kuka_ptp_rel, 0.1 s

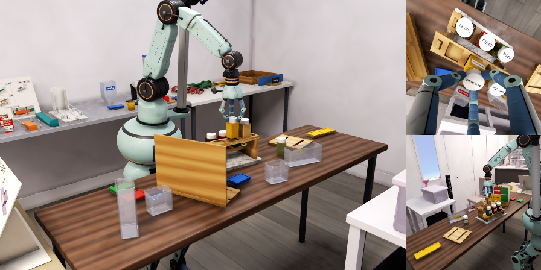R joints -23 9 115 -4 49 -57, 374 156 1027, 0 1 -100, 14 99 1, 34, tips 0 -25 146, 22 13 146, -21 13 146. Torso joints 282. Base. Camera 1535 -922 1470, -75 59 -31, 62 78 -2

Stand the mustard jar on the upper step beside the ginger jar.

PTP_REL {A1 -0.05, A2 0.03, A3 0.43, A4 -0.18, A5 -0.80, A6 0.45}
GRIP(18.9)
